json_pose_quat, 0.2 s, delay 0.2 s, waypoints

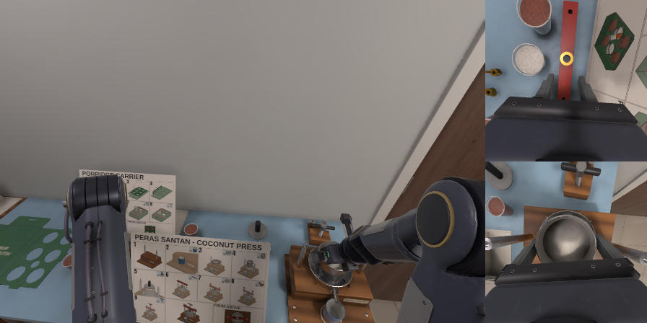R 443 -250 151, 35 6 -93, 17 -98 0, 109. L 468 568 60, -1 34 -94, 100 3 0, 47. Base. Camera 60 10 803, 80 8 -59, 10 -100 0
{"right": {"position": [0.443, -0.250, 0.151], "rotation": [0.015, -0.980, -0.085, -0.181], "gripper": 0.109}, "left": {"position": [0.468, 0.568, 0.060], "rotation": [0.124, -0.686, -0.707, -0.122], "gripper": 0.047}, "base": [0.000, 0.000, 0.000]}

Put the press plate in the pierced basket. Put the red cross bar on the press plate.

{"right": {"position": [0.439, -0.250, 0.159], "rotation": [0.018, -0.980, -0.085, -0.181], "gripper": 0.110}, "left": {"position": [0.469, 0.568, 0.061], "rotation": [0.124, -0.688, -0.705, -0.120]}, "base": [0.001, 0.000, 0.000]}
